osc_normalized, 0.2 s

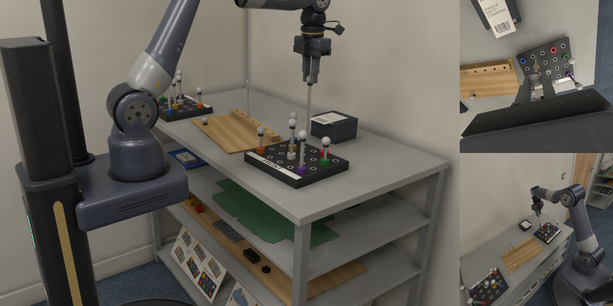R 592 -69 254, 0 0 -100, 0 -100 0, 23. Base. Camera -286 -1011 556, 49 78 -39, 84 -54 -2

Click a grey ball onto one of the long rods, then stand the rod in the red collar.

[0.004, -0.293, -0.018, 0.000, 0.000, 0.000, 0.77, 0.000, 0.000, 0.000]
